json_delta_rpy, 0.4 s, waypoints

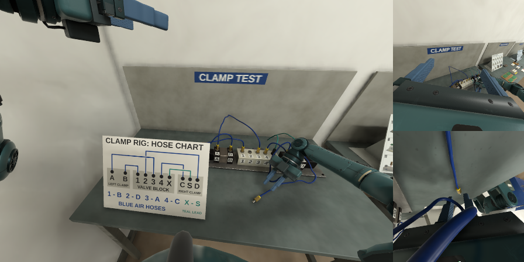R 410 -350 61, -33 62 -71, -89 -45 2, 24. L 441 66 602, 67 -72 -18, -74 -68 -3, 110. Base. Camera 117 -8 579, 81 -7 -58, -9 -100 0

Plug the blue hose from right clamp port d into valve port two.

{"right": {"position": {"x": -14.5, "y": 30.2, "z": -15.4}, "grip": 0.25}, "left": {"position": {"x": -0.4, "y": -0.2, "z": -0.2}}, "base": {"forward": 0.1, "left": 0.0, "turn_left": 0.0}}
